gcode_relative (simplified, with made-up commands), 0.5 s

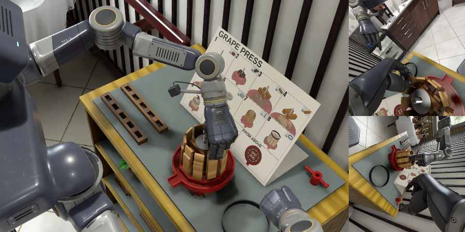R 466 -459 237, 57 1 -82, -3 100 0, 29, tips 15 16 125, 15 77 125, 6 43 74, -10 41 66, -21 39 60. L 469 -195 188, -2 -3 -100, 35 94 -3, 2, tips 17 -39 124, 25 -57 125, 9 -56 125, -10 -43 56, -22 -42 50. Base. Camera -27 -725 1143, 38 55 -75, 82 -57 0

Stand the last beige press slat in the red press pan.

T1 G91 G1 X0.0 Y0.0 Z0.0 A0.0 B0.0 C0.0 S29.0
T2 G91 G1 X1.4 Y1.1 Z-2.8 A0.0 B0.0 C0.0 S0.0
